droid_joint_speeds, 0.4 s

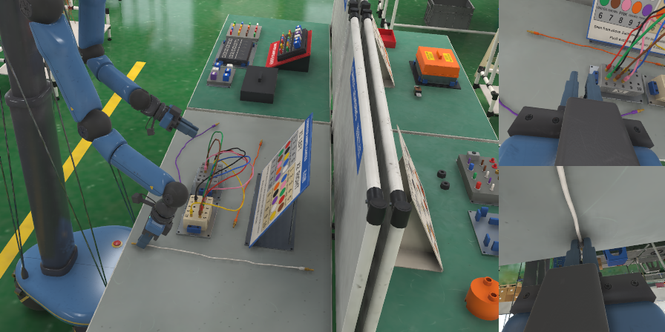R joints 25 18 56 -12 -100 -24, 376 -401 17, -47 0 -88, 0 -100 0, 9. L joints -39 -21 105 -53 -44 66, 440 80 136, 87 0 -49, 0 -100 0, 16. Torso joints 806. Base. Camera 776 -1648 1189, -6 83 -56, 99 11 6

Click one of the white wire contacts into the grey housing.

[0.01, -0.25, 0.66, -0.02, -0.21, -0.05, 1.00, 0.00, -0.02, 0.01, -0.01, 0.00, 0.01, 0.83, 0.000, 0.000, 0.000, 0.000]
